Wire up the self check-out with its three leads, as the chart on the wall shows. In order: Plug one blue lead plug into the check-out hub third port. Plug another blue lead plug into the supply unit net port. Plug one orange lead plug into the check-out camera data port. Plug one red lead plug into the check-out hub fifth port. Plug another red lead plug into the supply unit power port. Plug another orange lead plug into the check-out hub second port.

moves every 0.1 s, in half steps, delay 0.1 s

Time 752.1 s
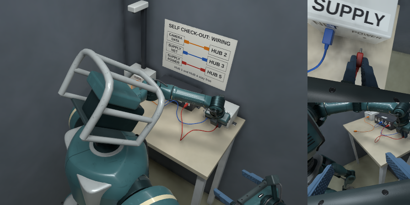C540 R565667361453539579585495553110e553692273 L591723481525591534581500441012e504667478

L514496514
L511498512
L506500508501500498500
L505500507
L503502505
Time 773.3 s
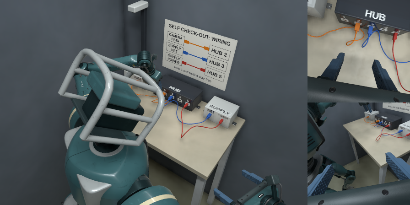C540 R565667361453539579585495553110e553692273 L509690516523592532581500441060e424659497

done
